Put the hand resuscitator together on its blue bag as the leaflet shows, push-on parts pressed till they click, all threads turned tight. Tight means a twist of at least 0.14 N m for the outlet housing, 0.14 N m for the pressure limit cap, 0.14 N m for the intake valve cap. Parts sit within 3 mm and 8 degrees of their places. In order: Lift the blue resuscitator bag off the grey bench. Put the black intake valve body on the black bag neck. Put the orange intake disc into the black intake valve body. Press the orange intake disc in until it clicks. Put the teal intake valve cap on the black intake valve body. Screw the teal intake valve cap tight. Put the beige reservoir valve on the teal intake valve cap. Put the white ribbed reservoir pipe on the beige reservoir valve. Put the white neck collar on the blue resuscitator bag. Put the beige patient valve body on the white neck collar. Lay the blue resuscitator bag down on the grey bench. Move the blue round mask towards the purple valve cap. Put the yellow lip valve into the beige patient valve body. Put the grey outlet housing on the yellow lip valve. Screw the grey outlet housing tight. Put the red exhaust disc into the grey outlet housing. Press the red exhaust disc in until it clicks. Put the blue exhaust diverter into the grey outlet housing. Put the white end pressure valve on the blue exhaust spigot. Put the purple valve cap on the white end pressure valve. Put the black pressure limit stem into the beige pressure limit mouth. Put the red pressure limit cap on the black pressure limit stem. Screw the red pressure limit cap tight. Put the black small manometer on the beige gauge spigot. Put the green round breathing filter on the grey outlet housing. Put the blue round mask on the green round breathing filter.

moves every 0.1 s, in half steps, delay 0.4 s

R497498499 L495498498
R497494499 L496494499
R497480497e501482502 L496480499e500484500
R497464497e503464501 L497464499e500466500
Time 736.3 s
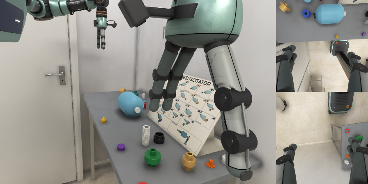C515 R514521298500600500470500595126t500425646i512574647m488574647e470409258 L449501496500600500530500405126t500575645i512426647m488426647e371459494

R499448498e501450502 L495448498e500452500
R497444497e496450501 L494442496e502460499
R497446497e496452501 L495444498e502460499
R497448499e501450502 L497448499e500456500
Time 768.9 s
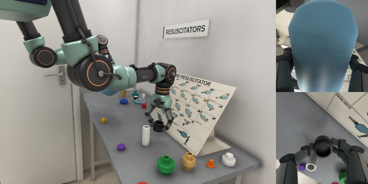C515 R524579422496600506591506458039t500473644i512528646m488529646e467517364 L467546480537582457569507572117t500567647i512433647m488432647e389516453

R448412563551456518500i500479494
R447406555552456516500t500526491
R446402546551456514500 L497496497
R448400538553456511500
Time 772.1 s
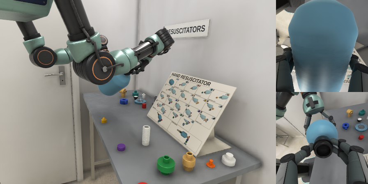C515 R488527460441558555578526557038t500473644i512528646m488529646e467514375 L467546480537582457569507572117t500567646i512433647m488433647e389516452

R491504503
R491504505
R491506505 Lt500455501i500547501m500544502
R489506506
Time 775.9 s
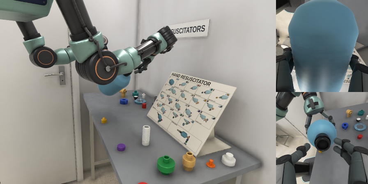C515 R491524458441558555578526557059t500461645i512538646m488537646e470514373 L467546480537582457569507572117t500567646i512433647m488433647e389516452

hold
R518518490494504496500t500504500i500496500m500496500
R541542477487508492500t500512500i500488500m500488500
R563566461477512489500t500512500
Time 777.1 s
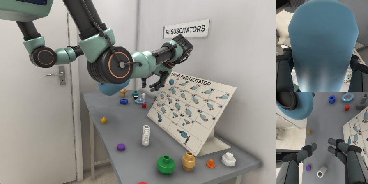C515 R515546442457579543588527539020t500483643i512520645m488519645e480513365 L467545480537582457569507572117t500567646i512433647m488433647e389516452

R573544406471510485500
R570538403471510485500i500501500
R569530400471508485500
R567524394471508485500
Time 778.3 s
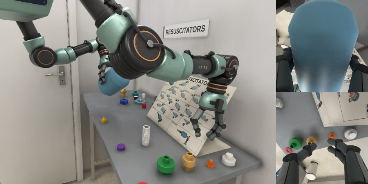C515 R561570381489599492599511508028t500477646i512522647m488522647e497504347 L467545480537582457569507572117t500567646i512433647m488433647e389516452

R493548547525442498500
R490540555523448498500
R489526542518460496500
R493510522509478497500
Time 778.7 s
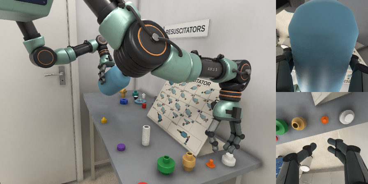C515 R568574369496599486598507521028t500477646i512522647m488522647e500501344 L467545480537582457569507572117t500567646i512433647m488433647e389516452

R494502506
R497498499502500499500
hold
hold
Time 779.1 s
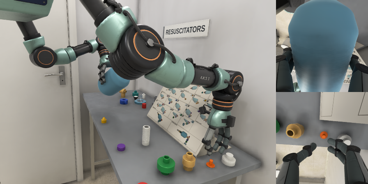C515 R567581379500600499585501552028t500477646i512522647m488522647e498504346 L467546480537582457569507572117t500567646i512433647m488433647e389516452

hold
hold
R496496501
hold
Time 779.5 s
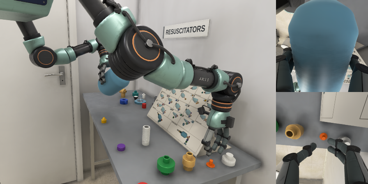C515 R567582379500600500585500553028t500477646i512522647m488522647e497504345 L467545480537582457569507572117t500567646i512433647m488433647e389516452

R496496501
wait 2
R497508503
R496522508
R496538506498500501500
R499546503
R498540501
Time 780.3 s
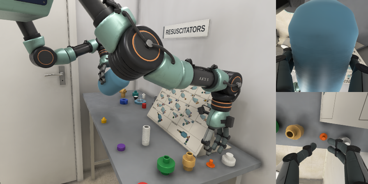C515 R567582380500600500585500553028t500477646i512522647m488522647e497504345 L467545480537582457569507572117t500567646i512433647m488433647e389516452

R498522501
R496510499
hold
hold
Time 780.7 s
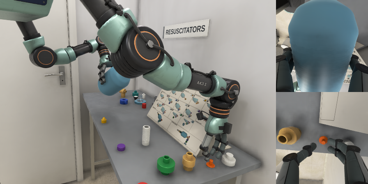C515 R567589381499600500585501553028t500477646i512522647m488522647e498503351 L467545480537582457569507572117t500567646i512433647m488433647e389516452

hold
Rt500504500i500496500m500496500
Rt500505500i500495500m500495500
Rt500505500i500495500m500495500
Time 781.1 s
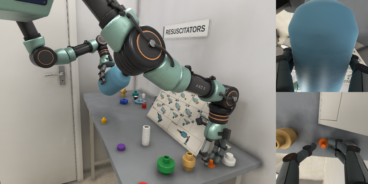C515 R567593381499600500585501553028t500477646i512522647m488522647e499503353 L467545480537582457569507572117t500567646i512433647m488433647e389516452

Rt500505500i500495500m500495500
Rt500505500i500495500m500495500
Rt500505500i500495500m500495500
Rt500505500i500495500m500495500
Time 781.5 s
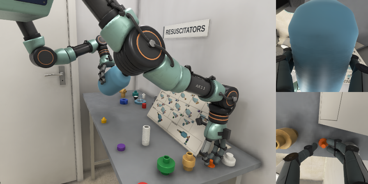C515 R567593381499600500585501553020t500481646i512518647m488518647e499503353 L467546480537582457569507572117t500567646i512433647m488433647e389516452

Rt500505500i500495500m500495500
Rt500505500i500494500m500495500
Rt500505500i500494500m500495500
Rt500502499i500499499m500499499
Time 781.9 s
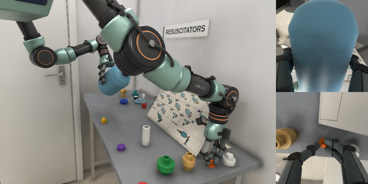C515 R567593381499600500585501553009t500487646i512513647m488513647e499503353 L467545480537582457569507572117t500567646i512433647m488433647e389516452

Rt500504498i500497498m500497498
Rt500506497i500496498m500496498
Ri500495498m500495498
hold
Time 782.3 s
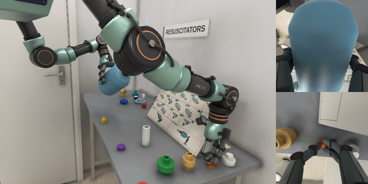C515 R567592381499600500585501553002t500490646i512509648m488509647e499503353 L467545480537582457569507572117t500567646i512433647m488433647e389516452

hold
R498476501
R498454501502500499500
R494428506505502502500
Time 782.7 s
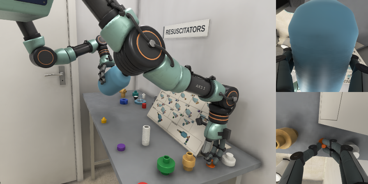C515 R567593381499600500585501553000t500491645i512509647m488509646e499503353 L467545480537582457569507572117t500567646i512433647m488433647e389516452

R482412515512504509500
R468404535521506516500
R451412553527504522500
R440430572529496524500
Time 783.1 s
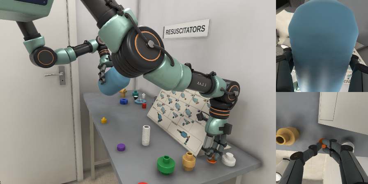C515 R567587381500600500585500553000t500491645i512509647m488508646e498503350 L467546480537582457569507572117t500567646i512433647m488433647e389516452

R435442586531488521500
R431456594529482517500
R430458601531480515500
R430460597529478511500
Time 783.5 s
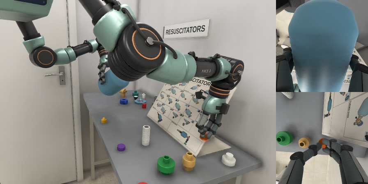C515 R559569390488598515586502551000t500491645i512509647m488508646e497503342 L467545480537582457569507572117t500567646i512433647m488433647e389516452

R428454595529476511500
R424450590529474511500
R423444589531476508500
R423440582532476508500
